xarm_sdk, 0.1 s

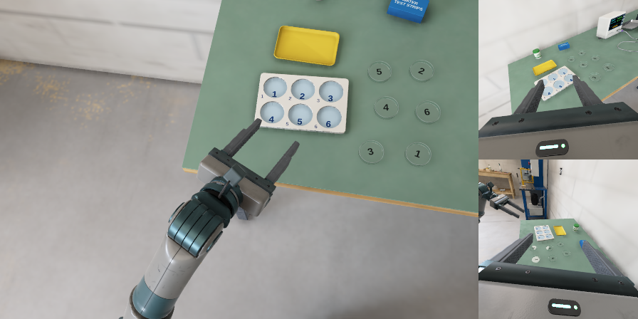R 681 -270 311, 41 84 -36, 89 -45 -2, 128. L 610 228 171, 78 -43 -45, -51 -86 -6, 74. Camera 280 192 989, 33 11 -94, 7 -99 -10
right.set_servo_cartesian([681.4, -269.9, 311.4, -176.3, -69.0, 59.9])
right.set_gripper_position(850)
left.set_servo_cartesian([610.0, 227.6, 171.5, -172.3, -62.8, -37.4])
left.set_gripper_position(493)

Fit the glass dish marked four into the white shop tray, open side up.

right.set_servo_cartesian([681.4, -270.2, 311.3, -176.4, -69.1, 60.1])
left.set_servo_cartesian([640.7, 167.0, 152.9, -174.8, -60.5, -37.7])
